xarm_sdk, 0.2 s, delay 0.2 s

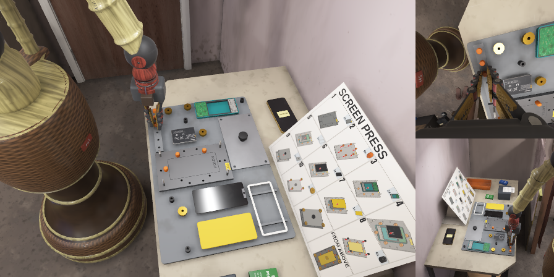R 424 93 38, 0 0 -100, 97 25 0, 12. Base. Camera 716 -440 779, -12 56 -82, 97 24 2
arm.set_servo_cartesian([424.0, 92.8, 38.5, -179.9, 0.1, 104.4])
arm.set_gripper_position(76)
base.move(0.0, 0.0, 0.0)

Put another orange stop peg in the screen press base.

arm.set_servo_cartesian([434.3, 89.6, 65.3, -179.9, 0.1, 104.4])
arm.set_gripper_position(42)
base.move(0.1, 0.0, 0.0)
